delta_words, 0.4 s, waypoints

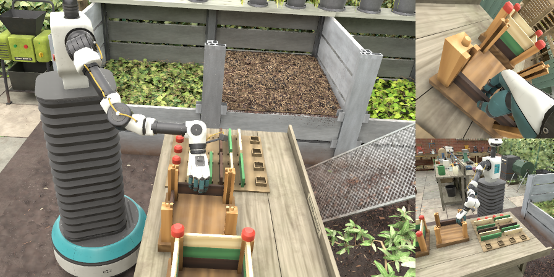R 30 945 1152, 0 100 6, 16 6 -99, 8, tips 15 34 125, 21 58 126, 4 55 125, -12 51 122, -28 52 109. Base. Camera 1045, 3 53 85, 100 -5 0

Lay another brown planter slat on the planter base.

R right 1 down 27 tipaway 0 close 8t499514496i499490497m500498499r501496498l500500500 B500500500
